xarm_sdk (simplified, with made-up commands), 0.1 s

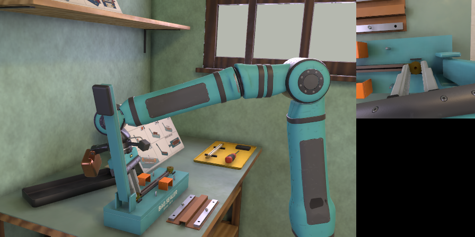R 473 368 889, -29 -14 -95, -43 90 0, 22. Camera -185 1004 1305, 61 -77 -21, -78 -63 3
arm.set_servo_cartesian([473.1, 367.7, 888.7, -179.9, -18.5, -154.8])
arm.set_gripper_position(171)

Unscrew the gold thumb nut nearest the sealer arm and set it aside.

arm.set_servo_cartesian([474.1, 367.8, 888.2, -179.7, -18.0, -171.4])
arm.set_gripper_position(287)
